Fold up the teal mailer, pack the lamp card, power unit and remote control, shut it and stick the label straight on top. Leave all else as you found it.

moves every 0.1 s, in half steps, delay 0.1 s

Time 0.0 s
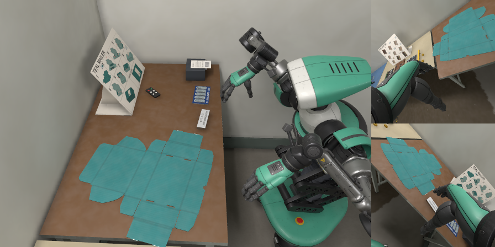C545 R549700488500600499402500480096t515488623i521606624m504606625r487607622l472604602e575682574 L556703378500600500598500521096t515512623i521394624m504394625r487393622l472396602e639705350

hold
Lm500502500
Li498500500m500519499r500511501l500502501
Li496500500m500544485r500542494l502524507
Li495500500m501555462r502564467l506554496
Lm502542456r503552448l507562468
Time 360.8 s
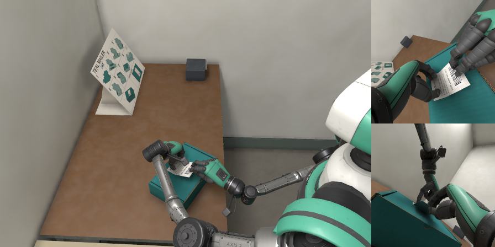C545 R503729416430549552457413524001t515539624i524555625m506555625r490543556l478541551e627717414 L484734426501600502457503410032t515476625i524430626m506430626r490460566l478460560e502682329

Rt500488499i500509500m500510500r500497503l501498503
Rt500487499r500498506l500498505
Rt500490499i500505500r500499504
Rt500494499r500500503 Lt499499501
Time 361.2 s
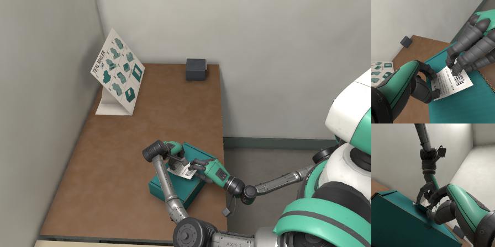C545 R503729416430549552457413524023t515526624i524564625m506564625r490540561l478539555e627717414 L484735426501600502457503410032t516477623i524430626m506430626r490460566l478460560e502682329

Rr500501504l501500502
Rt499500500
Rr500501503l501500502
Rt499503501r500500502l500500502
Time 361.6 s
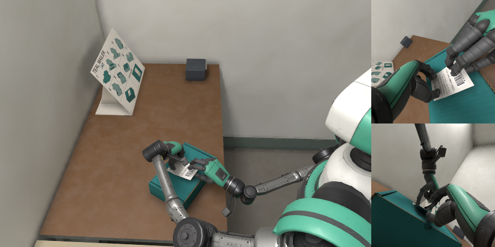C545 R503729416430549552457413524025t515524624i524564625m506565625r490541565l479539558e627717414 L484734426501600502457503410032t515476624i524430626m506430626r490460566l478460560e502682329

hold
Rt499504500r500499501
Rt500503500
Rt500503500
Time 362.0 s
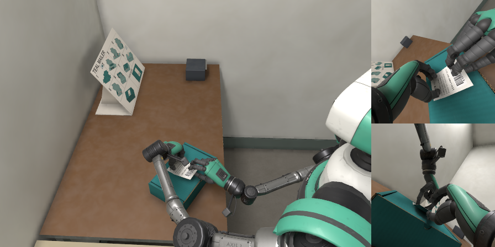C545 R503729415430549552457413524022t515528624i524564625m506565625r490540566l478539559e627717414 L484734426501600502457503410031t515476624i524430626m506430626r490460566l478460560e502682329

R497500503 Lt500500501
hold
Rt500501500
hold
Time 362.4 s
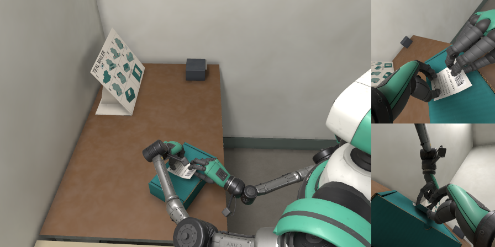C545 R503729416430549552457413524020t515530624i524564625m506565625r490540566l478539559e627717414 L484734426501600502457503410031t515476625i524430626m506430626r490460566l478460560e502682329

R499502501
hold
R500502500
R504500499t500499500
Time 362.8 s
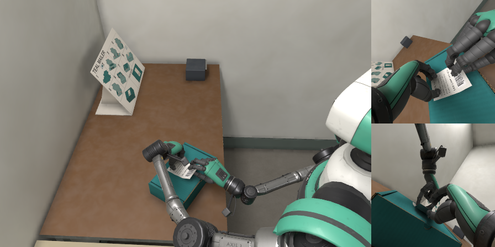C545 R503729416430549552457413524020t515530624i524564625m506565625r490540566l478539559e627717414 L484734426501600502457503410031t515476625i524430626m506430626r490460566l478460560e502682329

R506500497
R507500496 Lt499500500
R507500496
R507500496
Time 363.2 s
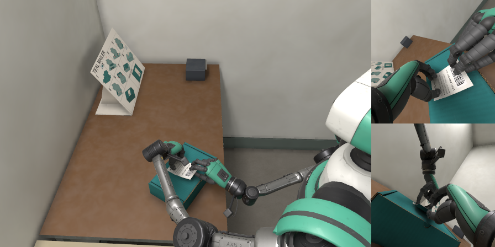C545 R504729415430549552457413524021t515529624i524564625m506565625r490540566l478539559e628717414 L484734426501600502457503410031t515476625i524430626m506430626r490460566l478460560e502682329

hold
R501500499
Lt500500499
hold
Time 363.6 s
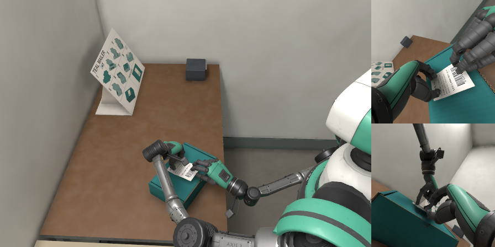C545 R505729414430549552457413524021t515529624i524564625m506565625r490540566l478539559e629717414 L484734426501600502457503410031t515476625i524430626m506430626r490460566l478460560e502682329

hold
hold
R503502500
R507502496 Lt500500501
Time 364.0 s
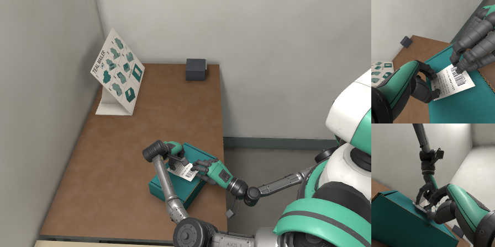C545 R505729414430549552457413524021t515529624i524564625m506565625r490540566l478539559e629717414 L484735426501600502457503410032t515477624i524430626m506430626r490460566l478460560e502682329

R509500495
R509500495
R510500496
R509500495
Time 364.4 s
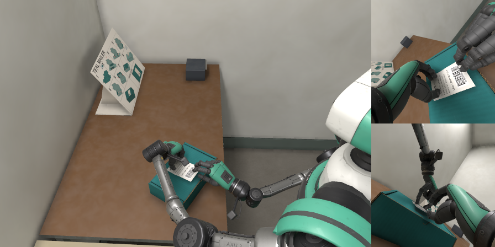C545 R508729413430549552457413524021t515529624i524564625m506565625r490540566l478539559e631717414 L484734426501600502457503410032t515476624i524430626m506430626r490460566l478460560e502682329

R506500497
hold
hold
hold
R522478534t500494500i500506500m500506500e526490530
